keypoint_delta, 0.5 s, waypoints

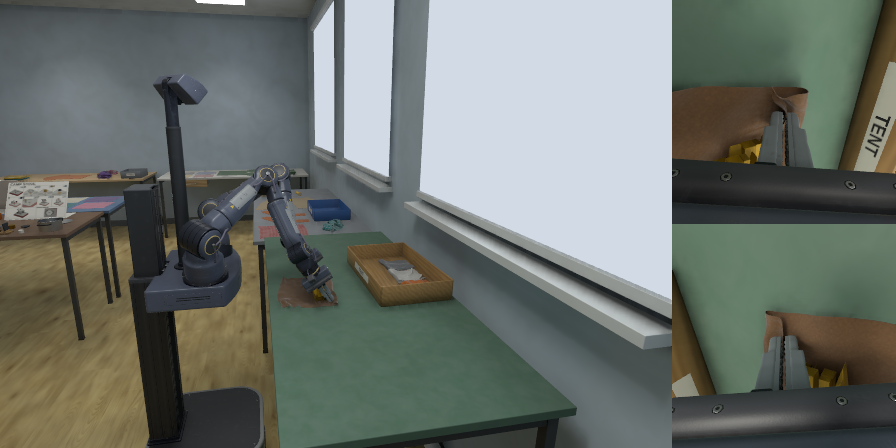R -24 667 1450, 51 85 10, -83 52 -17, 2. L -57 666 1673, 60 79 13, 77 -61 15, 3. Base. Camera 688, 0 25 97, 100 0 0

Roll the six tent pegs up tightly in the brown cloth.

R497502499496503500503498502 L497503500497502498504496500 B500500500
